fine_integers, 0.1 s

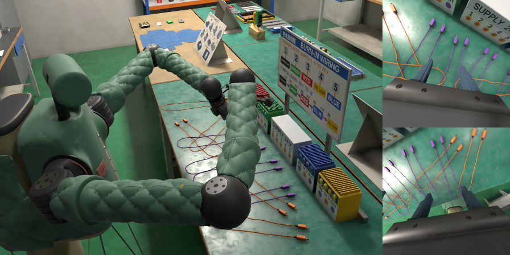R 664 30 298, 5 1 -100, 6 -100 0, 70. L 635 367 161, 37 20 -91, 48 -88 0, 63. Camera 517 -1076 1024, -3 85 -52, 100 -1 -7
66431,2981,29807,-31355,-969,-827,6982,63519,36716,16139,-28737,-7392,-6286,6314

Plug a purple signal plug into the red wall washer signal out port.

69089,6692,26210,-31198,-2206,-1992,3454,65634,37225,14312,-28748,-7412,-6382,3250
